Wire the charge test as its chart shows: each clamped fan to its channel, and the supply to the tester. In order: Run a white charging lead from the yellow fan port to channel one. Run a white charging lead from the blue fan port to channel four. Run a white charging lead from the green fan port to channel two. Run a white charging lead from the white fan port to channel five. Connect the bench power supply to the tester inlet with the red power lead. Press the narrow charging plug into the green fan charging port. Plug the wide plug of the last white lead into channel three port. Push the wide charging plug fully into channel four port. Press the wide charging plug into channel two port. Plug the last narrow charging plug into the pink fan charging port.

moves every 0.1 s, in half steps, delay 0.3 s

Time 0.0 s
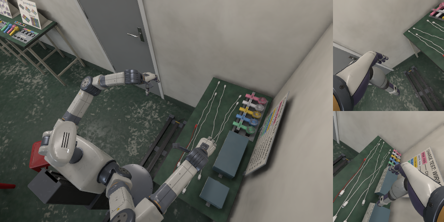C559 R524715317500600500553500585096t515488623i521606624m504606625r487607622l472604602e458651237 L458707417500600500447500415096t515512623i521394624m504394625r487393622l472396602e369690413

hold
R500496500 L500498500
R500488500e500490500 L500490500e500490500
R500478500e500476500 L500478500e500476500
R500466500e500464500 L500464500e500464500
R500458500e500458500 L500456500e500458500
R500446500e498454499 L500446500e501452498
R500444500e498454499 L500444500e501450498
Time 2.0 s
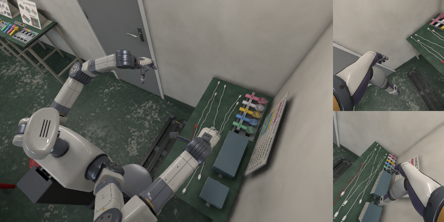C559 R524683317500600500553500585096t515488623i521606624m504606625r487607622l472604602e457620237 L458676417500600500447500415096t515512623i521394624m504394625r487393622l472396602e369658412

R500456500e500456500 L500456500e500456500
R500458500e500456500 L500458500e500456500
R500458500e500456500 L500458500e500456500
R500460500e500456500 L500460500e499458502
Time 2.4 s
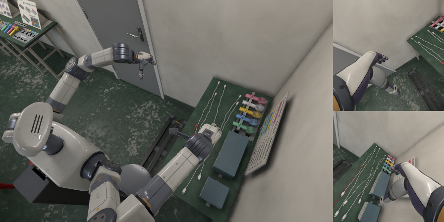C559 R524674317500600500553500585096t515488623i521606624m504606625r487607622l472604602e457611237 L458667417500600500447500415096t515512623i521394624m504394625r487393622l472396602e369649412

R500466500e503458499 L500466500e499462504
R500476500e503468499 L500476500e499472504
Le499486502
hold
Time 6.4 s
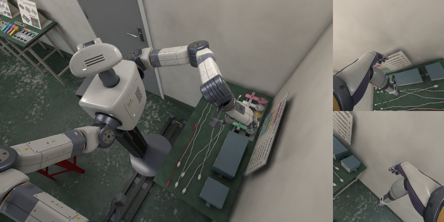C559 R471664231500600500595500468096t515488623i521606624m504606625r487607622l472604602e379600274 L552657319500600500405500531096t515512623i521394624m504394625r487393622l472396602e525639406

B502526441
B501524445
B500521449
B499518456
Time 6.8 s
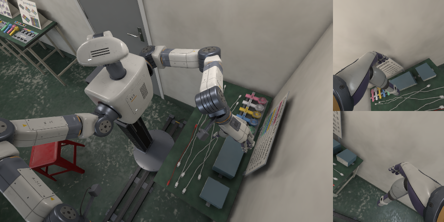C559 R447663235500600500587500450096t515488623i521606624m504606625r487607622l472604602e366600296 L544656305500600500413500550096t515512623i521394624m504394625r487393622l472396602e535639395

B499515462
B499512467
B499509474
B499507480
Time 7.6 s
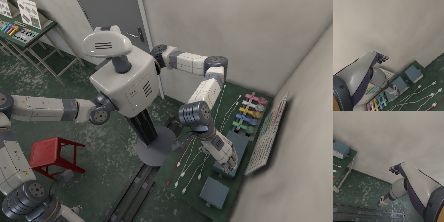C559 R419664243500600500574500433096t515488623i521606624m504606625r487607622l472604602e352600322 L528656291500600500426500567096t515512623i521394624m504394625r487393622l472396602e540639380

hold
hold
hold
hold
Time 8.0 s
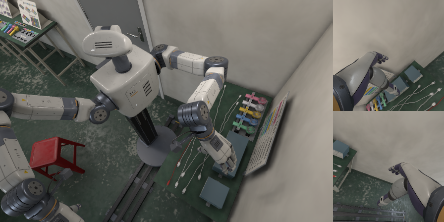C559 R418664244500600500573500432096t515488623i521606624m504606625r487607622l472604602e352600324 L528656291500600500426500568096t515512623i521394624m504394625r487393622l472396602e540639379

hold
hold
hold
hold
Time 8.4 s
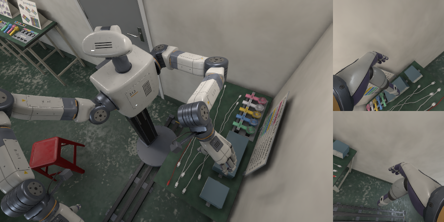C559 R418664244500600500573500432096t515488623i521606624m504606625r487607622l472604602e352600324 L528656291500600500426500568096t515512623i521394624m504394625r487393622l472396602e540639379

Lm500501500
Li498500500m500515500r500508501l500501501
Li496500500m500547485r500538496l502520507
Li495500500m501555465r502563471l505552498
Lm502541453r502553450l507562471
Li498500500m502517465r502526452l505541452
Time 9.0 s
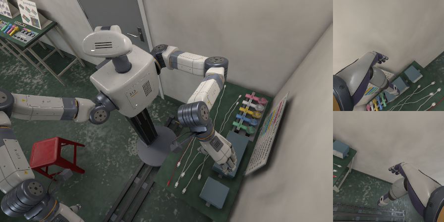C559 R418664244500600500573500432096t515488623i521606624m504606625r487607622l472604602e352600324 L528656291500600500426500568096t515512623i521394624m504398625r488395622l472396602e540639379

Lr501504473
Lm501501495l500500483
hold
Rm500499500 Lm500500499r500500499l501500498
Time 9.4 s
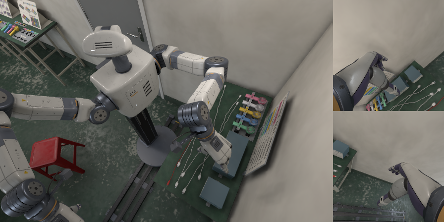C559 R418664244500600500573500432096t515488623i521606624m504606625r487607622l472604602e352600324 L528656291500600500426500568071t515512623i516396624m506455580r490460576l479462578e540639379

Ri498500500m500485500r500492501l500499501
Ri496500500m500453485r500462496l502480507 Ll500499499
Ri495500500m501445465r502437471l505448498
Rm502459453r502447450l507438471
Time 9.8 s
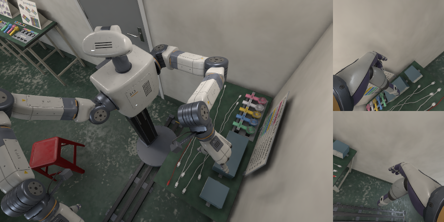C559 R418664244500600500573500432096t515488623i521606624m504602625r487605622l472604602e352600324 L528656291500600500426500568072t515512623i515394624m506456574r490460566l479462560e540639379

Ri498500500m502483465r502474452l505459452
Rm501495483r501496473
Rl500500483
hold
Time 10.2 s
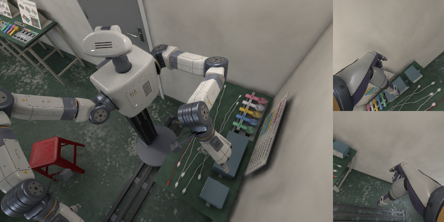C559 R418664244500600500573500432072t515488623i516604624m506545580r489540576l479538578e352600324 L528656291500600500426500568072t515512623i515394624m506456574r490460566l478461560e540639379

Rr500500499l501500498
R503502499498498499500
R506508495497494497500l500501499
R511514493495490496500
R514520490494486494500e490518480
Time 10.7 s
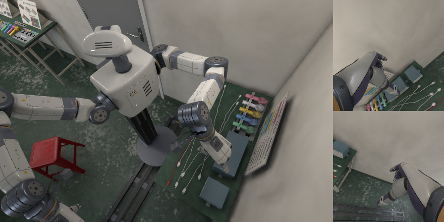C559 R418664244500600500573500432072t515488623i515606624m506543575r490540567l479538560e352600324 L528656291500600500426500568072t515512623i515394624m506456574r490460566l478461560e540639379

R521524488492482491500e487524475
R525528487488480490500e484532470
R532532485485476489500e480542464
R536538484483474486500e479548460
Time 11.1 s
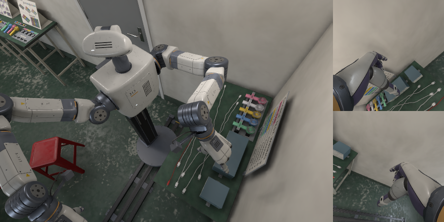C559 R420667242504600496579495438072t515488623i515606624m506543575r490540566l478539560e350603322 L528656291500600500426500568072t515512623i515394624m506456574r490460566l478461560e540639379

R543540484479474485500e478556455
R550544482476472482500e480564452
R556544482472472481500e483572448
R562544484471474480500e487578448
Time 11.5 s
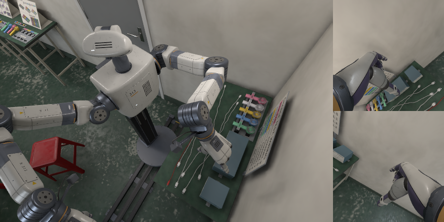C559 R427673239513598487587482454072t515488623i515606624m506543575r490540566l478539560e346610314 L528656291500600500426500568072t515512623i515394624m506456574r490460566l478461560e540639379

R569544488466476481500e490586446
R576544490462478480500e496594444
R580542494460480479500e502600446
R587540498459484479500e510606447
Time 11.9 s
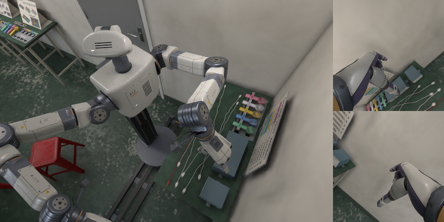C559 R442683235532590470590462479072t515488623i515606624m506543575r490540566l478539560e342629301 L528656291500600500426500568072t515512623i515394624m506456574r490460566l478461560e540639379

R590536501459488479500e518610449
R591534505458494481500e528612450
R591532510459498483500
R590532514461504486500
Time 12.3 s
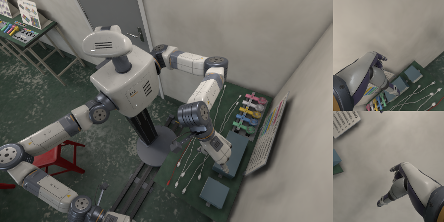C559 R459690233548573452584446502072t515488623i515606624m506543575r490540566l478539560e345649291 L528656291500600500426500568072t515512623i515394624m506456574r490460566l478461560e540639379

R590526520462508488500
R588526526463512491500
R583528528468516494500
R574538525475522499500e576608490
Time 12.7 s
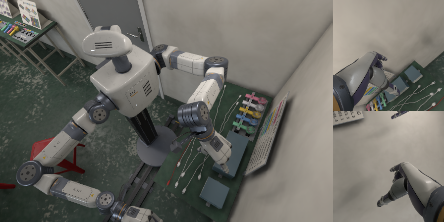C559 R475695235554555436579440515072t515488623i515606624m506543575r490540566l478539560e351667284 L528656291500600500426500568072t515512623i515394624m506456574r490460566l478461560e540639379

R560554521485530502500e580608500
R545572518494536505500e578604512
R535582523500538508500e579598521
R529584534504538514500e579592529
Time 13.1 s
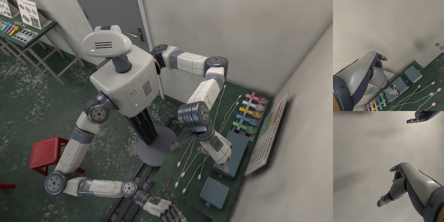C559 R492703239543538418580442515072t515488623i515606624m506543575r490540566l478539560e369694280 L528656291500600500426500568072t515512623i515394624m506456574r490460566l478461560e540639379

R524582545507536519500e580584533
R519578554508534521500e576576538
R511580560510534522500
R502580566514534521500
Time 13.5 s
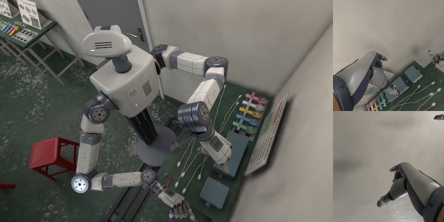C559 R497718244521542412585447495072t515488623i515606624m506543575r490540566l478539560e381709284 L528656291500600500426500568072t515512623i515394624m506456574r490460566l478461560e540639379

R493576569516532522500
R490570572516530524500
R488558572514526523500
R488550572514522521500
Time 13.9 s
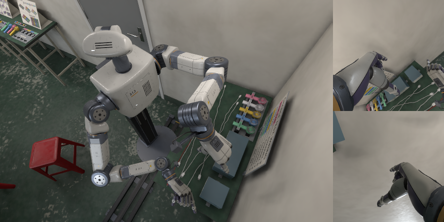C559 R498734257493550414588462471072t515488623i515606624m506543575r490540566l478539560e395723292 L528656291500600500426500568072t515512623i515394624m506456574r490460566l478461560e540639379

R489542570515520519500
R490532564513516519500
R491524556510514516500
R490520545508510513500
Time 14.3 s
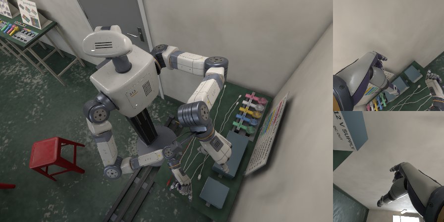C559 R494746272471556422586479453072t515488623i515606624m506543575r490540566l478539560e406732302 L528656291500600500426500568072t515512623i515394624m506456574r490460566l478461560e540639379

R493514536507508511500
R496508526504506508500
R497504516503504503500
hold
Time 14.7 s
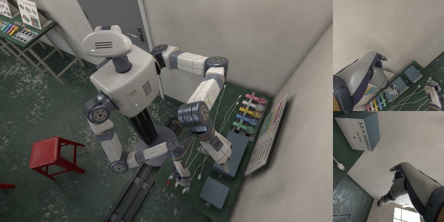C559 R492751283459557429583492445072t515488623i515606624m506543575r490540566l478539560e412736310 L528656291500600500426500568072t515512623i515394624m506456574r490460566l478461560e540639379

hold
hold
R501502498t500511501i500489501 L505508510503500499500t500489501i500511501
R501504498 L512520523503500497500t500488501
R503508499t500514501i500487501 L523534539506500495500t500486501i500513501
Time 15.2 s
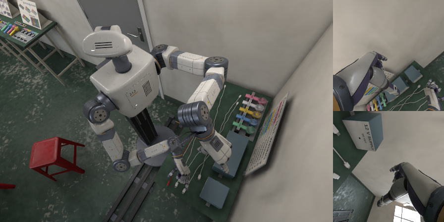C559 R491752286456557431582495443072t515488623i515606624m506543575r490540566l478539560e414737312 L528656291500600500426500568072t515512623i515394624m506456574r490460566l478461560e540639379

R502508501t500512500i500487500 L530542551507500492500t500488500i500513500e538508545
R504508501t500513500i500486500 L538552566509500490500t500487500i500513500e544500560
R503510499t500512500i500488500 L541562578512500489500t500488500i500512500e546508567
R503512499t500512500i500488500 L543566583512500489500t500489500i500512500e546524567
